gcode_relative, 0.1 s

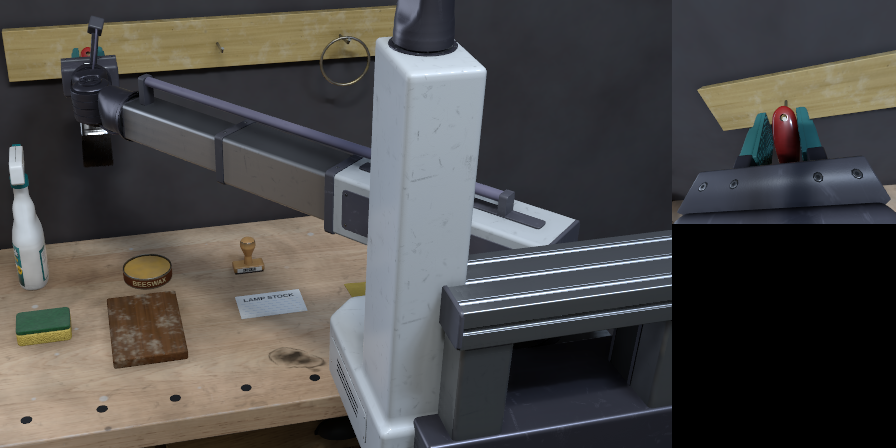R 834 490 440, 100 0 4, 0 -100 0, 30. Base. Camera -933 497 1075, 84 -23 -49, -25 -97 2

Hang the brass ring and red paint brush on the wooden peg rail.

G91 G1 X0.4 Y-0.2 Z0.2 A0.0 B0.0 C0.0 S22.6
